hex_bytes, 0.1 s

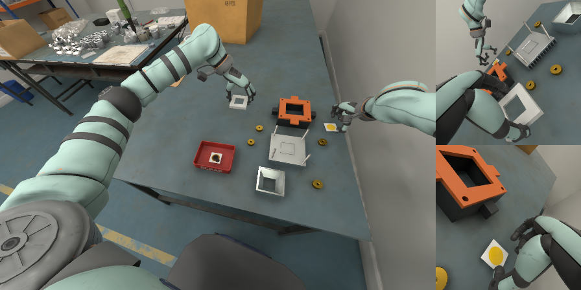R 377 435 357, 0 100 0, 12 0 99, 31, tips 13 9 91, 13 69 92, 5 36 62. L 40 353 429, 0 100 0, -96 0 28, 55, tips 12 -6 104, 18 -74 105, 4 -74 105. Base. Camera 464, -9 83 56, 99 11 0

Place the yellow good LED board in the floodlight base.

8038008158008008009CF8008008008008008008008008008008008008008008007F1800800800800800800800800800800800800
